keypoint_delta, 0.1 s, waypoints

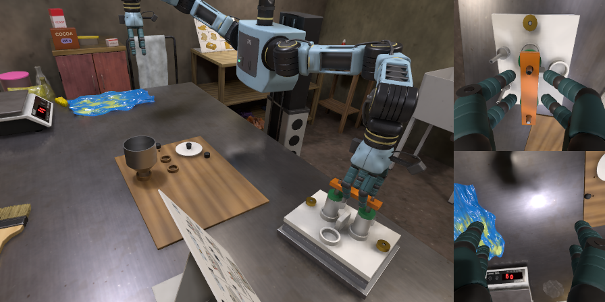R -353 245 1156, 0 100 0, 34 0 -94, 112, tips 19 -66 131, 19 66 131, -19 66 131, -19 -66 131. L 321 402 482, 2 100 1, -74 2 -67, 34, tips 19 25 131, 19 -25 131, -19 -25 131, -19 25 131. Base. Camera 578, 2 53 85, 100 -4 0

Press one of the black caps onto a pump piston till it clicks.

R499500501501500499501500499 L500480500497500497503500503t500500500i500498500m500500500r500502500 B500500500
